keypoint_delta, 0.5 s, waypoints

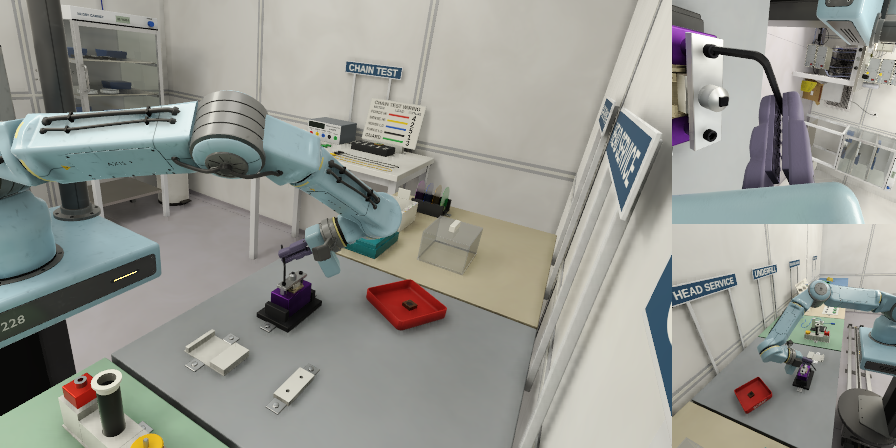R -61 376 704, -86 50 -4, -50 -86 -7, 3. Camera 498, 4 39 92, 99 -10 0

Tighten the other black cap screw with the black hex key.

R481495531510497439516505434
